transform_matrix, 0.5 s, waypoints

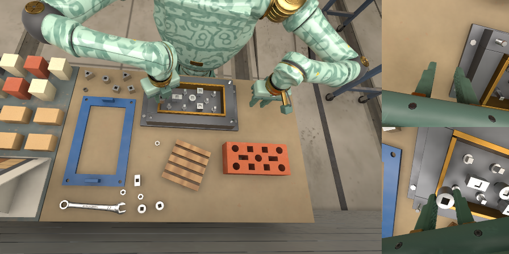R 402 -113 109, 0 -1 -100, -61 79 -1, 27. L 357 242 109, 1 0 -100, 12 -99 0, 31. Base. Camera 697 -24 691, -33 5 -94, -15 98 10
right matrix: -0.791 -0.612 -0.005 0.402 -0.612 0.791 -0.012 -0.113 0.011 -0.007 -1.000 0.109; gripper: 0.027
left matrix: 0.992 0.125 0.007 0.357 0.125 -0.992 0.001 0.242 0.007 0.000 -1.000 0.109; gripper: 0.031
base: 0.000 0.000 0.000

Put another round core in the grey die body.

right matrix: -0.796 -0.606 -0.003 0.406 -0.606 0.796 -0.002 -0.088 0.004 0.000 -1.000 0.109; gripper: 0.019
left matrix: 0.992 0.125 0.007 0.357 0.125 -0.992 -0.002 0.242 0.006 0.002 -1.000 0.109
